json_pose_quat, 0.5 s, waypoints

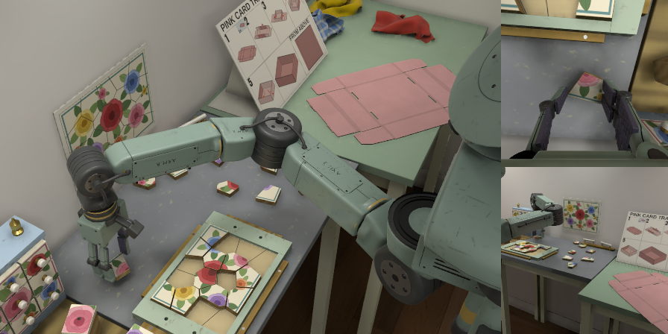R 781 164 46, 0 0 -100, -6 100 0, 59. Base. Camera 176 680 976, 36 -65 -67, -88 -48 -1
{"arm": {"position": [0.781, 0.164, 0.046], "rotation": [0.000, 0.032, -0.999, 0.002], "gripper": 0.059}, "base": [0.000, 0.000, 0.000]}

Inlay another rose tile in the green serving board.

{"arm": {"position": [0.685, 0.084, 0.064], "rotation": [0.002, -0.256, -0.967, 0.001], "gripper": 0.053}}
